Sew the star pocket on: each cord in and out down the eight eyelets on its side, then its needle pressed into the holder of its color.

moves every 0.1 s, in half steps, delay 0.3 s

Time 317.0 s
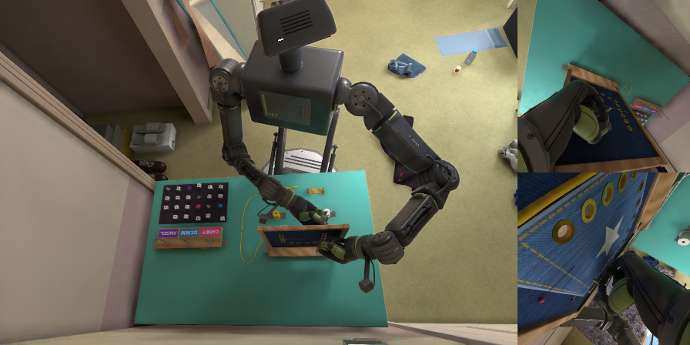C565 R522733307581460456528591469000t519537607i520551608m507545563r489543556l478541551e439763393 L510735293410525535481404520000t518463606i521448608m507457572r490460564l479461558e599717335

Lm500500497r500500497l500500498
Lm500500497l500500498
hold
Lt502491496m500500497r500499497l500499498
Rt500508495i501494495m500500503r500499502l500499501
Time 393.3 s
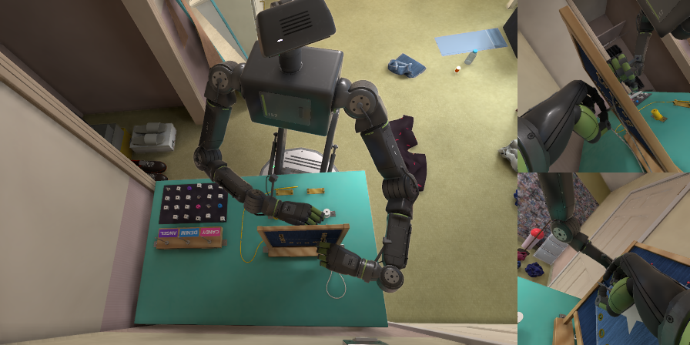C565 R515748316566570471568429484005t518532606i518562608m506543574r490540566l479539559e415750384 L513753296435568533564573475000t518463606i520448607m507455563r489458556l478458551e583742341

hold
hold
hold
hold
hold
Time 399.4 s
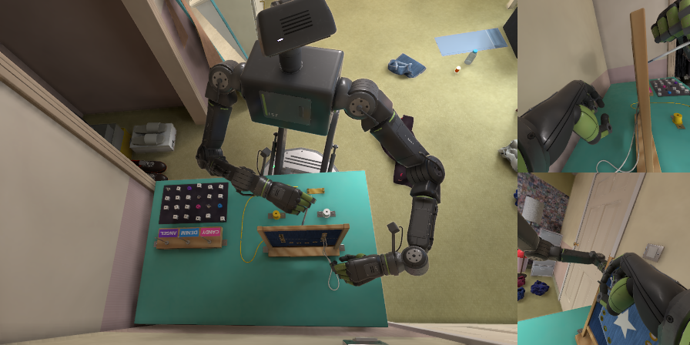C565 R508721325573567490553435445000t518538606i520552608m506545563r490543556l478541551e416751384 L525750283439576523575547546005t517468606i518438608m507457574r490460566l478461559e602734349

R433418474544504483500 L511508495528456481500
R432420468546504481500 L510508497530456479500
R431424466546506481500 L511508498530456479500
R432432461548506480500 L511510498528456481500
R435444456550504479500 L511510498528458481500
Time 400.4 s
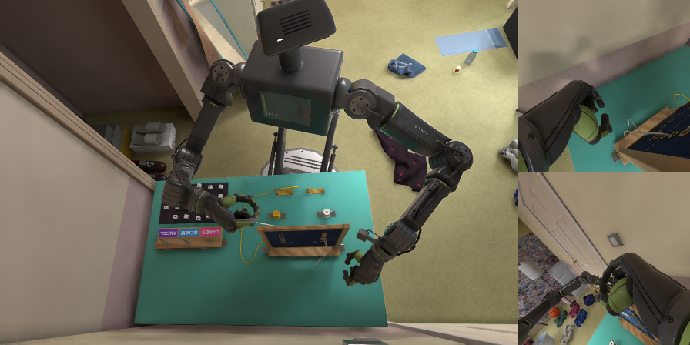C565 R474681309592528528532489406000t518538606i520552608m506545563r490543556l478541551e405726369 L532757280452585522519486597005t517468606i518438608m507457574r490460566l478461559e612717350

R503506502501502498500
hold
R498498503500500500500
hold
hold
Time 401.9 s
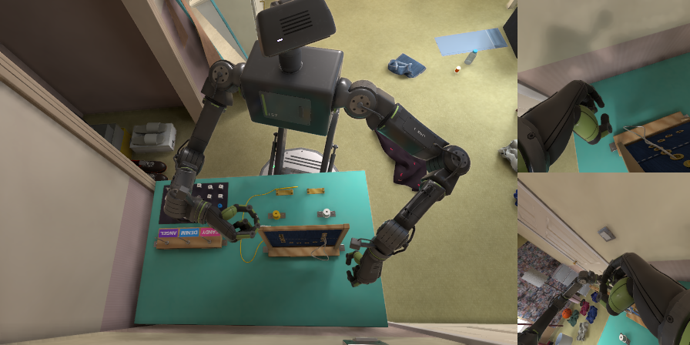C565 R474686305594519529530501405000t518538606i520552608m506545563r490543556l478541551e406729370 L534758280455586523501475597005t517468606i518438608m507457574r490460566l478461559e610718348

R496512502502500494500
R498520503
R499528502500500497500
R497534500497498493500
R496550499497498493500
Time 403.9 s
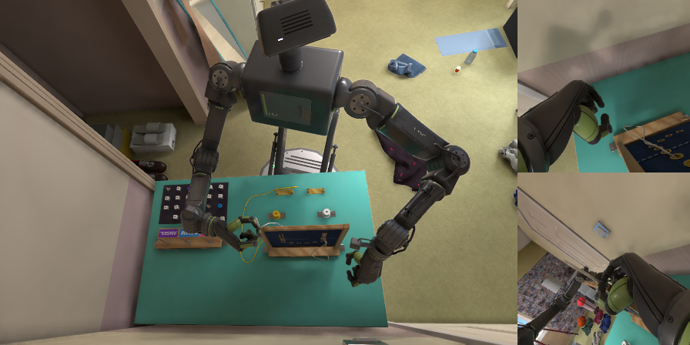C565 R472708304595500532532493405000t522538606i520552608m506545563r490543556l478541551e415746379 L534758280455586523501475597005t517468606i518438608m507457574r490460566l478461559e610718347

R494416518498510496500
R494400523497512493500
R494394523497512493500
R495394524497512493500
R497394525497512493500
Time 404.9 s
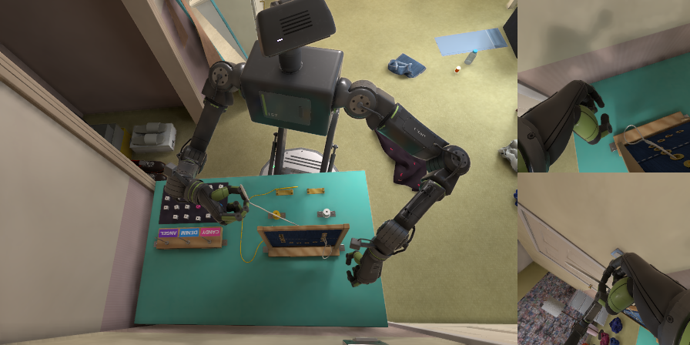C565 R471667312599493514513489402000t521538606i520552608m506545563r490543556l478541551e406736375 L534759280455586523501475597005t517468606i518438608m507457574r490460566l478461559e610718348

R502396528497512493500t498509494
R502396528497510493500
R504396530499510494500
R505396531499510494500
R505396531499510494500
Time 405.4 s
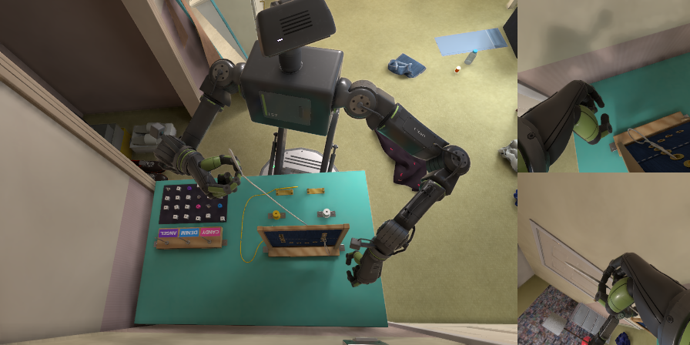C565 R472639318599488504502487401000t520538606i520552608m506545563r490543556l478541551e401719368 L534758280455586523501475597005t517468606i518438608m507457574r490460566l478461559e610718348

R505396531497510493500
R506398529497510493500
R508398530499510494500
R507398532499512494500
R507398532499512494500
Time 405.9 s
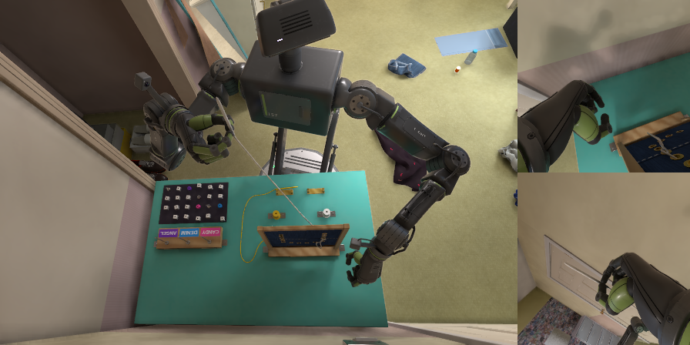C565 R474611325598483495492485401000t520538606i520552608m506545563r490543556l478541551e401697362 L534758280455586523501475597005t517468606i518438608m507457574r490460566l478461559e610718348

R508398533499510494500
R508404530498510496500
R507412527498508496500
R504432522498506496500
R502452518498506496500
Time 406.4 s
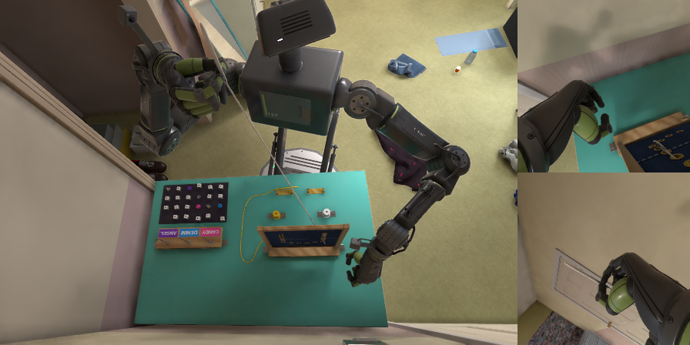C565 R477583332596478485482485403000t520538606i520552608m506545563r490543556l478541551e406671362 L534758280455586523501475597005t517468606i518438608m507457574r490460566l478461559e610718348

R500474510
hold
hold
R497498505
hold
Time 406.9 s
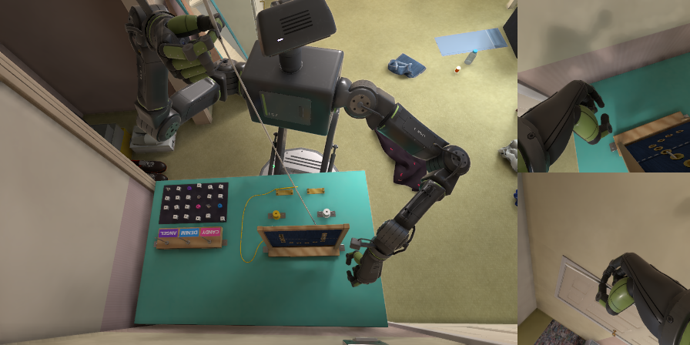C565 R478570336595476481477484404000t520538606i520552608m506545563r490543556l478541551e411657365 L534759280455586523501475597005t517468606i518438608m507457574r490460566l478461559e610718347

hold
hold
R497498508
hold
hold
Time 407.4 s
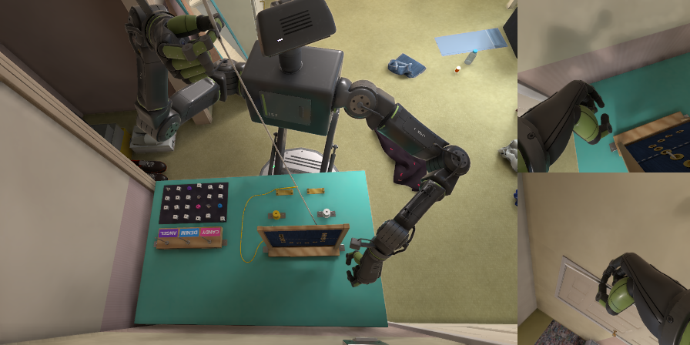C565 R478570336595475481477484404000t520538606i520552608m506545563r490543556l478541551e411657365 L534758280455586523501475597005t517468606i518438608m507457574r490460566l478461559e610718347

hold
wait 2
R505516503505496503500 L493496503509494504500
R513536499509490504500 L489494502517488507500
R522560496514484508500e494530488 L484492501523484509500
R529578494519480511500 L484492501526482511500
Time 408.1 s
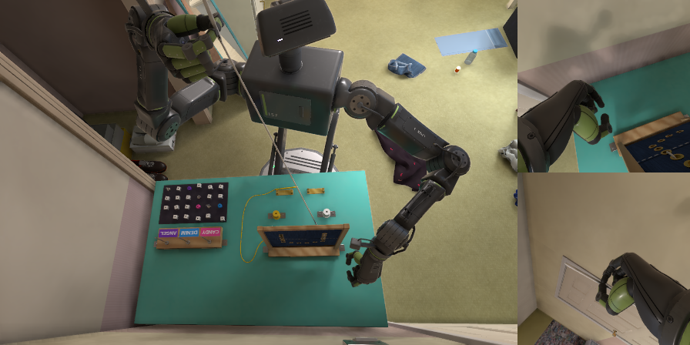C565 R479571336595477482478486404000t520538606i520552608m506545563r490543556l478541551e410658365 L533758280454585524500472596005t517468606i518438608m507457574r490460566l478461559e609718347

R532588493522480511500 L485492504526482511500
R535592496525478510500e487544491 L487494505526482511500
R536596498525480510500e480542498 L485494507526482511500
R531596498523482509500e489550492 L483492510526482511500
R530596496524482507500e498556486 L483492510527482510500
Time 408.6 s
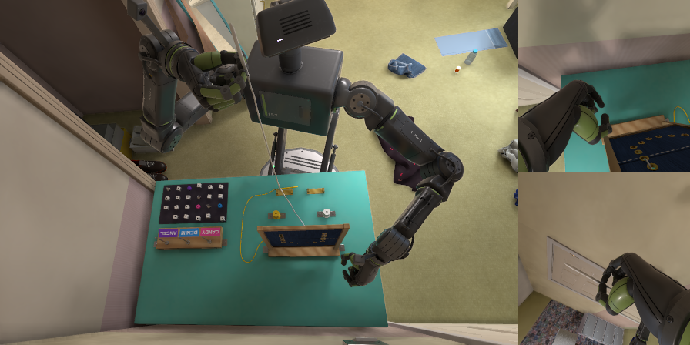C565 R486590334599486494494500400000t520538606i520552608m506545563r490543556l478541551e409666362 L529757281442574534490452587005t517468606i518438608m507457574r490460566l478461559e606720344

R531598495525484506500t498509494 L484492508527482510500
R532600496525486503500 L486494510526480511500
R530600496525486503500 L485496514526480511500
R528598498525488503500 L484494516526482511500
R527600500526490501500 L484492516526482511500
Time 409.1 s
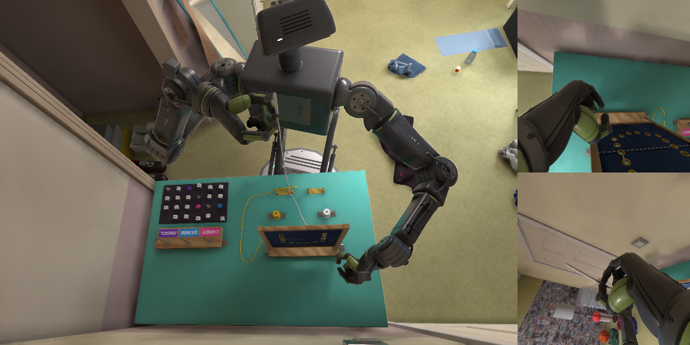C565 R495618333599492507509524403000t520538606i520552608m506545563r490543556l478541551e407680359 L525755282429558540481430569005t517468606i518438608m507457574r490460566l478461559e602722341

R526602499526490501500 L486494517526482511500
R526600499524492500500 L486494517526482511500
R526602499526494499500 L484494518526482511500
R526602499527496497500 L483494520526482511500
R523602499527496497500 L486494520523484509500
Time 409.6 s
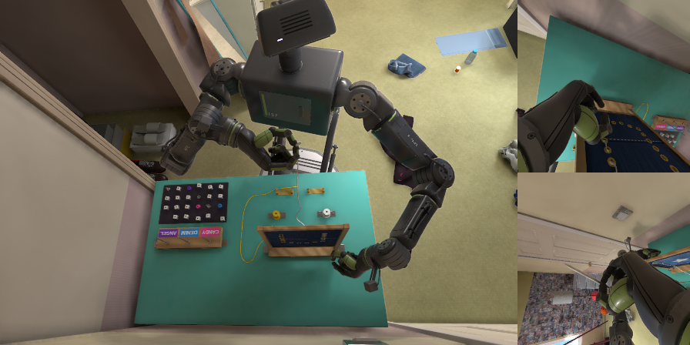C565 R503646332598490515518547414000t519538606i520552608m506545563r490543556l478541551e408699358 L521753286417540538479413545005t517468606i518438608m507457574r490460566l478461559e601724341

R522604501527498497500 L490496515517488507500
R519604501527500497500 L494496508509494504500
R519604501527500497500 L497496505
R519604501528502495500e514574535
R519606501528504495500e518576540 Le502494497
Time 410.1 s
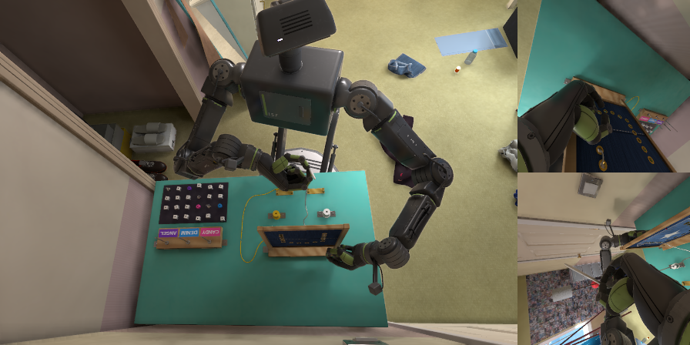C565 R510677330597482514523568431000t519538606i520552608m506545563r490543556l478541551e410723364 L517752290409525532482404523005t517468606i518438608m507457574r490460566l478461559e601726343

R518606503528504495500
R517604504528504495500
R517604504529506494500
R515604503527508493500
R515606503529510494500
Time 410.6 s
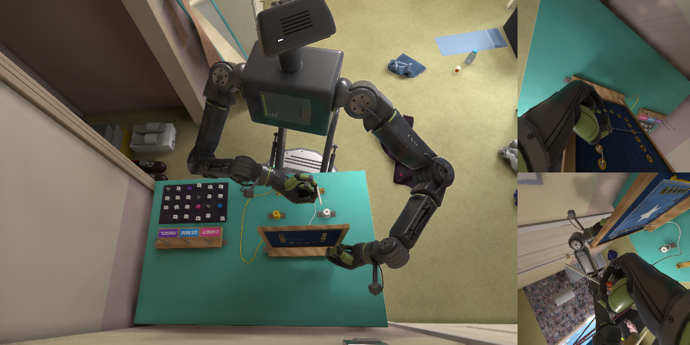C565 R515703330597475507525582448000t519538606i520552608m506545563r490543556l478541551e413740373 L517752290409525532482404523005t517468606i518438608m507457574r490460566l478461559e601725342

R514606505529510494500t500510495i501490494
R515606506529512494500
R514604508529512494500
R513596507527512493500
R510586507525512493500
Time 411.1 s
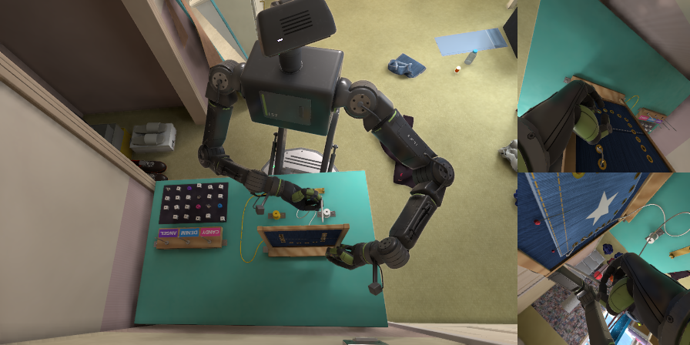C565 R520732329594468491528591470000t519538606i520552608m506545563r490543556l478541551e417755388 L517752290409525532482404523005t517468606i518438608m507457574r490460566l478461559e601725342

R507566505518510496500
R505544503512506497500
R500522503
hold
hold
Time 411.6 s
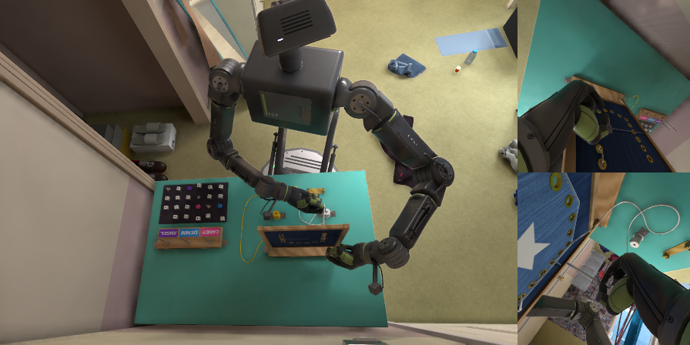C565 R523755329591466474531594488000t519538606i519552608m506545563r490543556l478541551e423763401 L517752290409525532482404523005t517468606i518438608m507457574r490460566l478461559e601725342

R499496502
hold
hold
hold
hold
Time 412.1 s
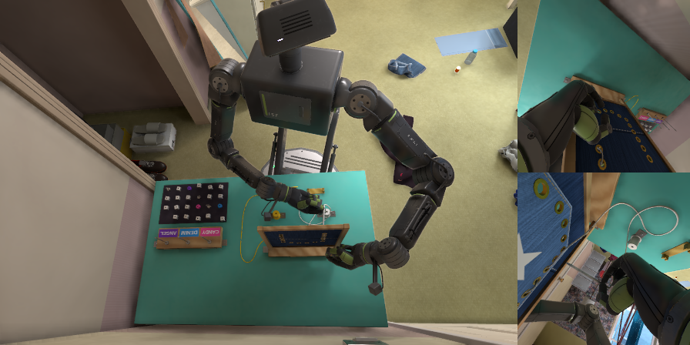C565 R523757329590466474532594489000t519538606i519552608m506545563r490543556l478541551e423764402 L517752290409525532482404523005t517468606i518438608m507457574r490460566l478461559e601725342

hold
R500498500
hold
hold
R499496502
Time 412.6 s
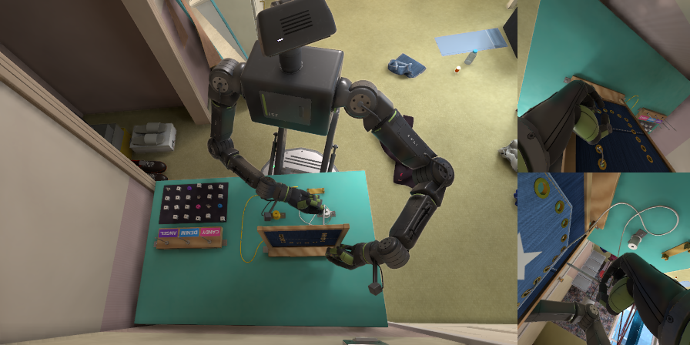C565 R523756329590466474532594489000t519538606i519552608m506545563r490543556l478541551e423764402 L517752290409525532482404523005t517468606i518438608m507457574r490460566l478461559e601725342

hold
hold
hold
hold
hold
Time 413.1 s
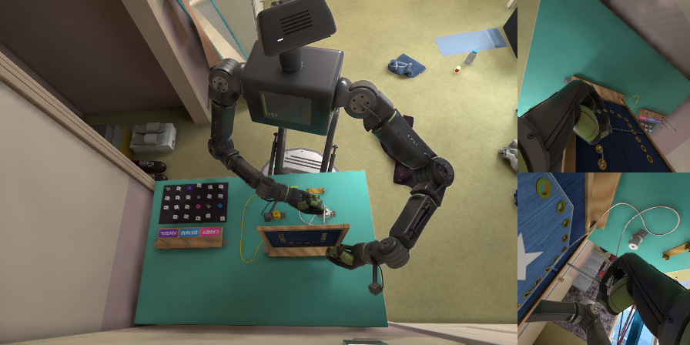C565 R523756329590466474532594489000t519538606i519552608m506545563r490543556l478541551e424764402 L517752290409525532482404523005t517468606i518438608m507457574r490460566l478461559e601725342

hold
hold
hold
hold
hold
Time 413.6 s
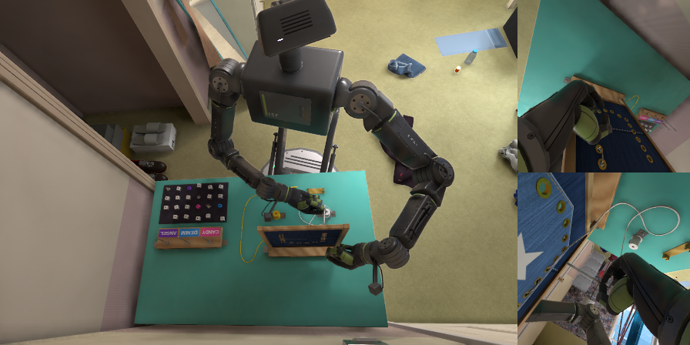C565 R523756329590466474532594489000t519538606i519552608m506545563r490543556l478541551e424764402 L517752290409525532482404523005t517468606i518438608m507457574r490460566l478461559e601725342

hold
hold
hold
R499498492497502500500
R498498482493504500500
R498498479493504500500
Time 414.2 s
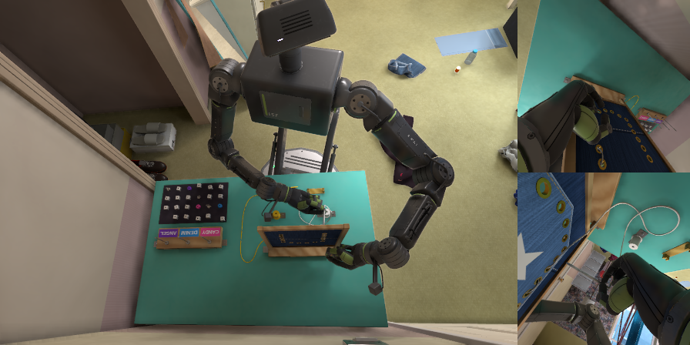C565 R523756329590466474532594489000t519538606i519552608m506545563r490543556l478541551e424764402 L517752290409525532482404523005t517468606i518438608m507457574r490460566l478461559e601725342

R497498480e500492483
R496496482499502502500
R498498482499506502500
R505502479494516501500
R510502475491526499500
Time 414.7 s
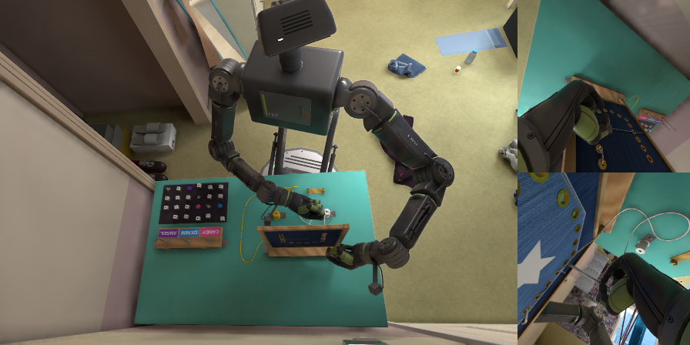C565 R523756323590465473531594485000t519538606i519552608m506545563r490543556l478541551e425763400 L517752290409525532482404523005t517468606i518438608m507457574r490460566l478461559e601725342

R511502474490532500500
R507500473490530500500
R498498472493522500500
R489496470497512500500
R485494470
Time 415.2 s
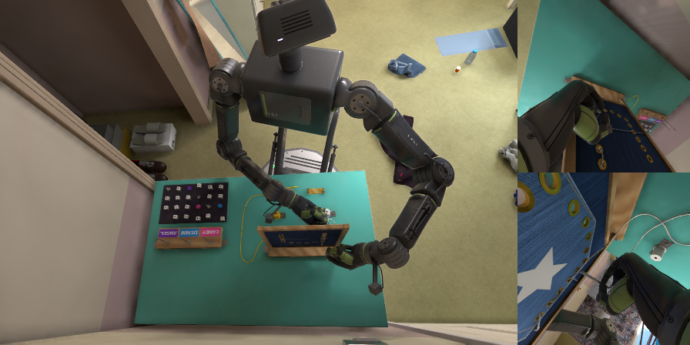C565 R524757316583464458527592473000t519538606i519552608m506545563r490543556l478541551e432766402 L517752290409525532482404523005t517468606i518438608m507457574r490460566l478461559e601725342

R485492472500502500500
R490494486
R497496498
hold
hold
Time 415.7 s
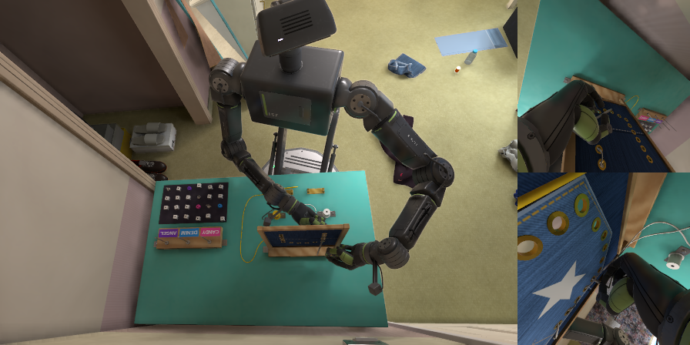C565 R522756307579462452524592469000t519538606i519552608m506545563r490543556l478541551e437766401 L517752290409525532482404523005t517468606i518438608m507457574r490460566l478461559e601725342

hold
L499498502
hold
hold
hold
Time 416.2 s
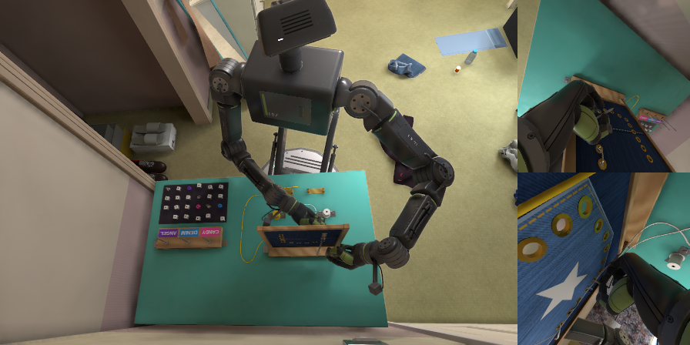C565 R521756307579463452524592469000t519538606i519552608m506545563r490543556l478541551e437766400 L517752290409525532482404523005t517468606i518438608m507457574r490460566l478461559e601725342

hold
hold
L491510509
L483520513500498500500
L478522514
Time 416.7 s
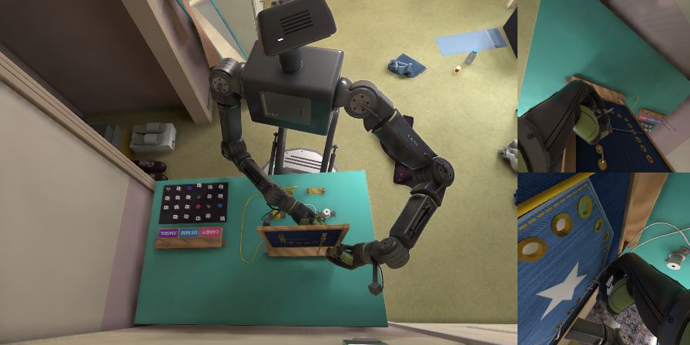C565 R522756307579463452524592469000t519538606i519552608m506545563r490543556l478541551e437766400 L517752290409525532482404523005t517468606i518438608m507457574r490460566l478461559e601725342

L476516513
L476510513
L480504510
L488500506
L495500504
